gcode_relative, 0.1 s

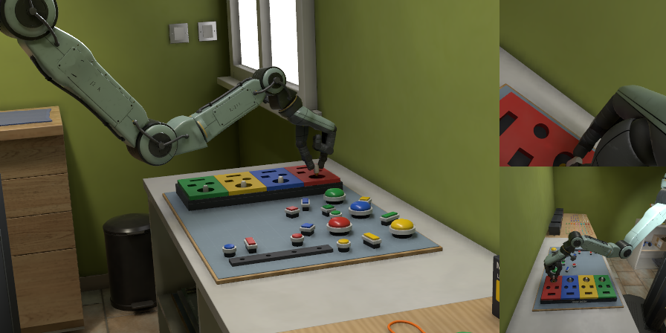R 674 391 88, 2 0 -100, 94 33 2, 2, tips 20 39 149, 22 67 151, 8 54 76, -14 52 67. Base. Camera 678 -1611 572, -9 97 -24, 100 8 -5

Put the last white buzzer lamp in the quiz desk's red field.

G91 G1 X0.2 Y-0.4 Z-3.9 A0.0 B0.0 C0.0 S0.0
